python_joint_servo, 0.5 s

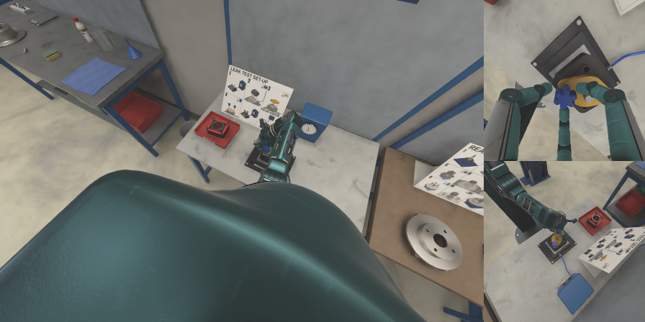R joints -10 29 72 41 -107 87, 505 147 169, 0 0 -100, 40 -91 0, 46, tips 0 -31 152, 27 15 153, -27 16 153. Torso joints 811. Base. Camera 83 34 903, 36 23 -90, 53 -85 0
arm.servo_j([-0.177, 0.510, 1.256, 0.713, -1.874, 1.516])
arm.gripper.move(0.046)
arm.move_thumb(0.000, -0.031, 0.152)
arm.move_index(0.027, 0.015, 0.153)
arm.move_middle(-0.027, 0.016, 0.153)
torso.move(0.811)
base.move(0.000, 0.000, 0.000)

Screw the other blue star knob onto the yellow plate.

arm.servo_j([-0.173, 0.511, 1.256, 0.715, -1.877, 1.518])
arm.gripper.move(0.045)
arm.move_middle(-0.027, 0.016, 0.152)
